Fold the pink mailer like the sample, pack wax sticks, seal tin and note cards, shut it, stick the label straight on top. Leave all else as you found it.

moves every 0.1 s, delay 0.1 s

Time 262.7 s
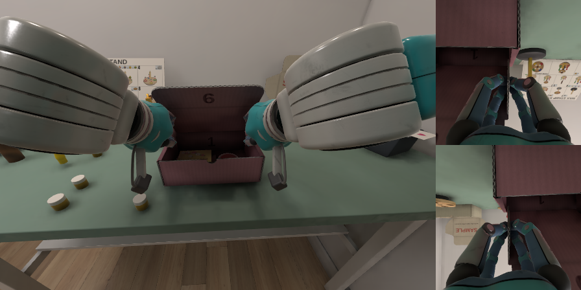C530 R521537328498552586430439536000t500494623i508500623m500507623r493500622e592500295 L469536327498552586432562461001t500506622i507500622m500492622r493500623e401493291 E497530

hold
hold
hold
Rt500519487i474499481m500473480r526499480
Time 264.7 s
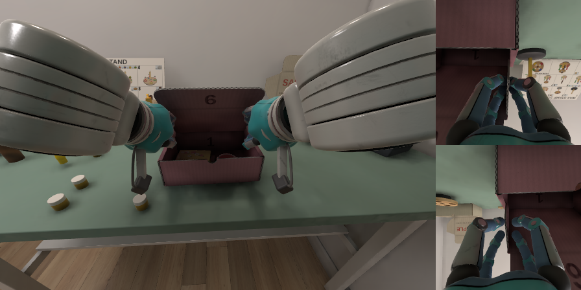C530 R521535325498552586429439536022t500482623i517500623m500518623r482500623e592500295 L470537327497552586432562461001t500506622i507500622m500492622r494500623e401493291 E497530

R502491482t500499500
R502493488t500499500
R501496494
Li462501461r539501454
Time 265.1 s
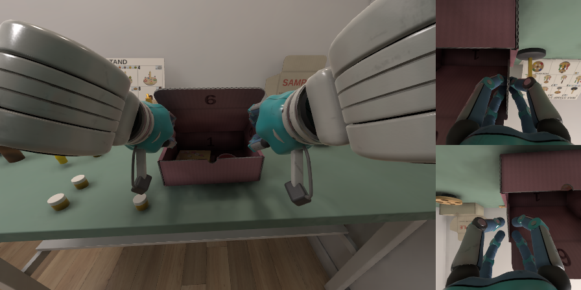C530 R522532318498552586429439535022t500482623i517500623m500518623r482500623e591501295 L470537327497552586432562461001t500506622i507500622m500492622r494500623e401493291 E497530

hold
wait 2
R505499499496500500500t500503500i497500500m500497500r504500499
R511498500492500500500t500504500i495500500m500495500r506500499e515491498
R517498501487499500500t500504500r505500500
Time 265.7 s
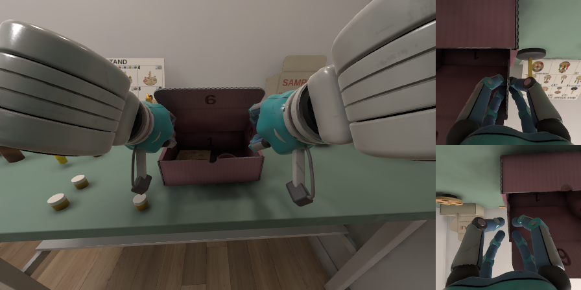C530 R523532318498554584429440537021t500483623i517500623m500517623r483500623e592501295 L470537327497552586432562461001t500506622i507500622m500492622r494500623e401493291 E497530

R521498501484498500500t500504500i495500500m500495500r504500500
R524498500482498499500t500504500i495500500m500495500r504500500
R524497501481498499500t500504500i495500500m500495500r505500500
R521493502482498501500t500504500i495500500m500495500r505500500
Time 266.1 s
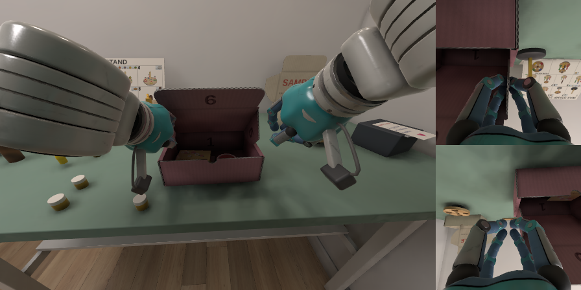C530 R532532318497571570429449548010t500488623i511500623m500512623r488500623e604494292 L470537327497552586432562461001t500506622i507500622m500492622r494500623e401493291 E497530

R517487503483497503500t500504500i495500500m500495500r505500500
R511478505484496506500t500504500i494500500m500494500r506500500
R505470507485495509500t500505500m500494499
R501466508486494510500t500504499i496500498m500496498r503500498
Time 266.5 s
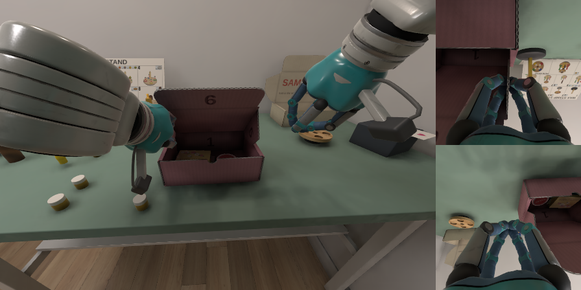C530 R539529318492585552428459557003t500492623i508500624m500508624r492500624e616485286 L470537327497552586432562461001t500506622i507500622m500492622r494500623e401493291 E497530

R497465507486495510500t500506497i490500495m500490495r509500495
R485469505488496508500r510500495e492483507
R472473502489498504500e477489519 Lt500472477i462501461r539501453
R460477500490499501500r509500496e463492527
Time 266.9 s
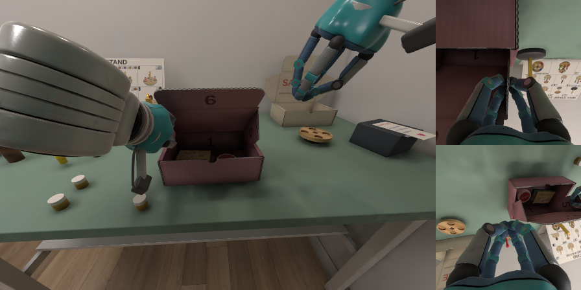C530 R536513322474592530431460560001t500493624i507500625m500507625r493500624e618477285 L469537327497552586432561461001t500506622i507500622m500492622r494500623e401493291 E497530

R454480500492500500500e455492528
R452486501493500500500e454492524
R451493502495500500500
R450502505497500500500
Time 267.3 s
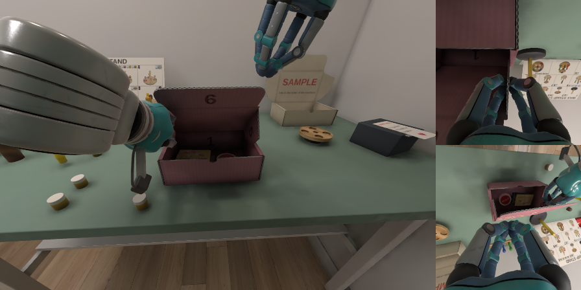C530 R517505322472595517431468564001t500493624i507500625m500507625r493500625e600473297 L470537327497552586432561461001t500506622i507500622m500492622r494500623e401493291 E497530

R451507506498500500500
R461506505498500500500
R473504503i491500495
R486502502m500491495
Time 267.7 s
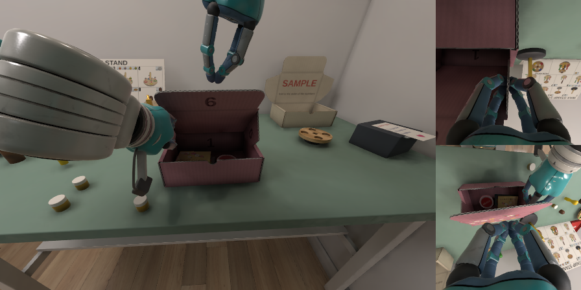C530 R497508325473595513430471566001t500493624i507500625m500507625r493500625e581474303 L470538327497552586432562461001t500506622i507500622m500492622r494500623e401494291 E497530

R495500500t500505497i492500495r508500495
hold
Rm500492495
Ri492500496m500492496r508500496
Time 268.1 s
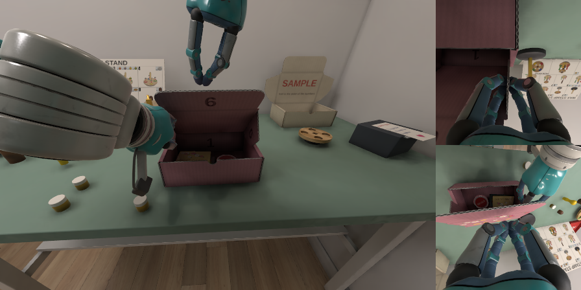C530 R493509325473595513430471566001t500493624i507500624m500507624r493500624e577474303 L470538327497552586432562461001t500506622i507500622m500492622r494500623e401494291 E497530

R501500498
R502502496500499500500t500504497m500492496
R503505494
R503507492499498501500r507500496 Lt500473477i462501461r539501452
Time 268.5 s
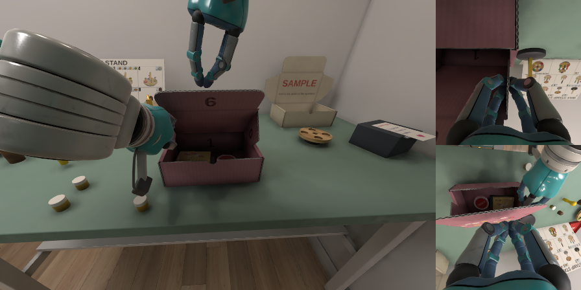C530 R494510324472595513430471565001t500493623i507500624m500507624r493500624e577475303 L470538327497552586432562461001t500506622i507500622m500492622r494500623e401494291 E497530

R503506493
R502504495500499500500
hold
Ri493500496m500493496
